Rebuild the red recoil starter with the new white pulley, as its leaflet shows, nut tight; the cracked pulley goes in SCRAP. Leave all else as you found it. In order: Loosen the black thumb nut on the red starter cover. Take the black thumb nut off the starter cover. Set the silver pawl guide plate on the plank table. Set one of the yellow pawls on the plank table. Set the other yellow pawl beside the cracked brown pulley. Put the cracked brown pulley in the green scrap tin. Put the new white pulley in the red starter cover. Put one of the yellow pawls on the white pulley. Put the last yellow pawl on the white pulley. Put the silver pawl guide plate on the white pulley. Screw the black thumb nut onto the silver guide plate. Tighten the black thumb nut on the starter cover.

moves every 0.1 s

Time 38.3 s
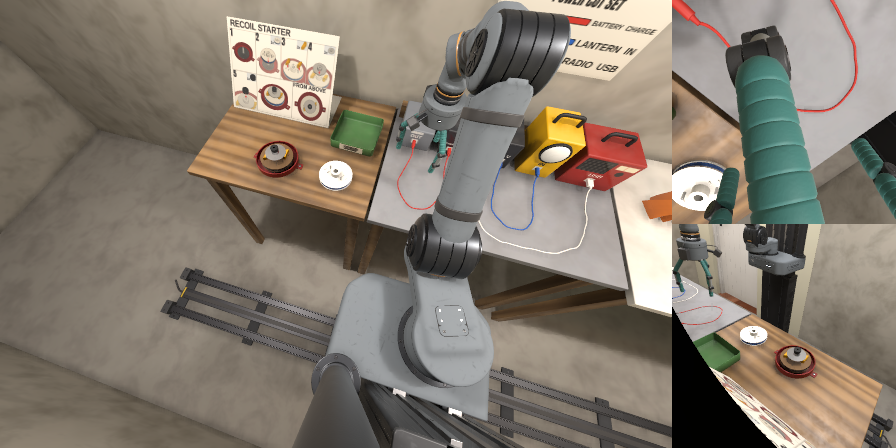C565 R567652382500600500595500470128e558550332

hold
B500503500
B500510500
B500520500
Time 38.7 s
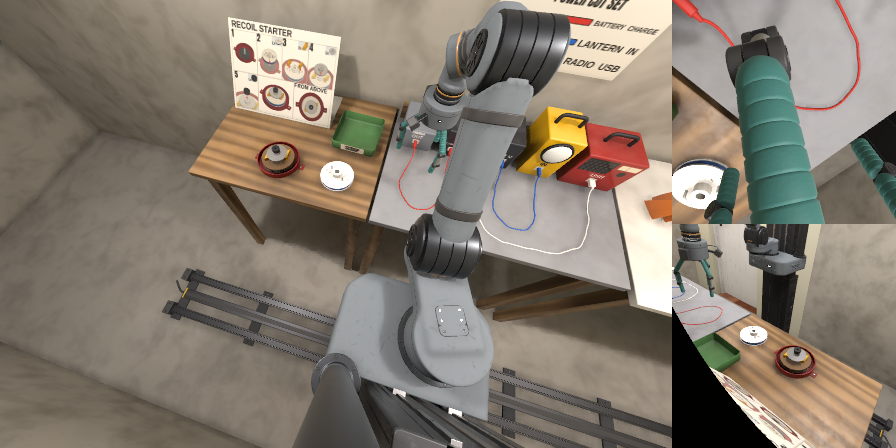C565 R567652382500600500595500470128e558550332

B500531500
B500540500
B500548500
B500554500
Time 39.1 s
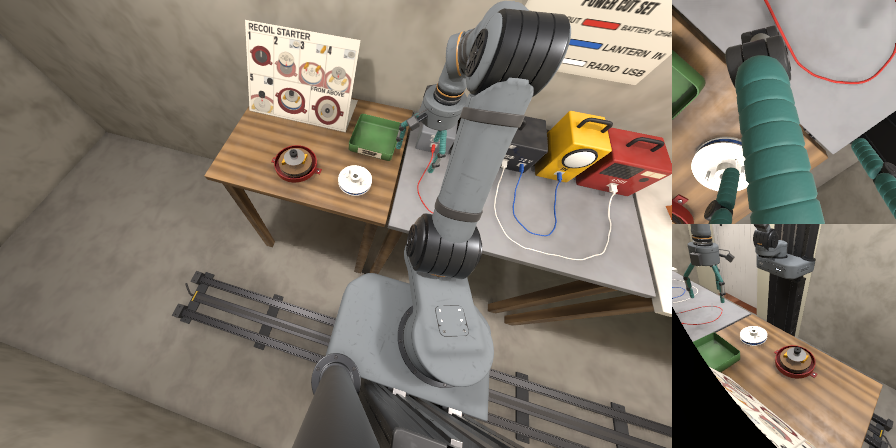C565 R567652382500600500595500470128e560550331

B500560500
B500564500
B500566500
B500567500
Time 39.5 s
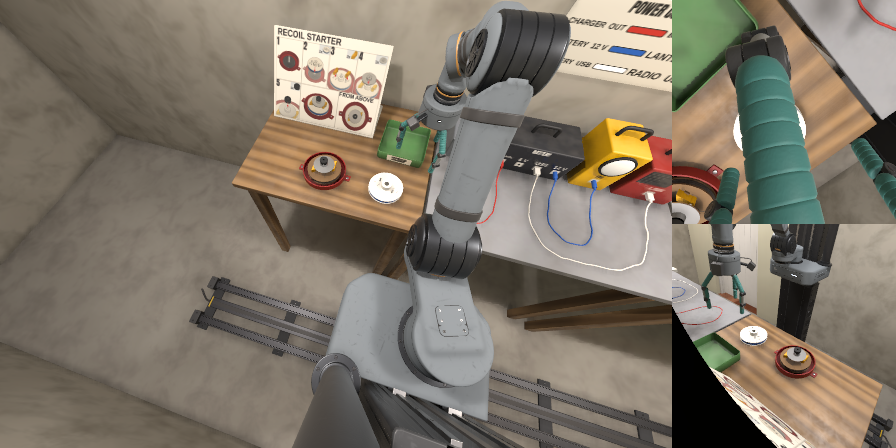C565 R567652382500600500595500470128e558550332

B500567500
B500565500
B500561500
B500556500
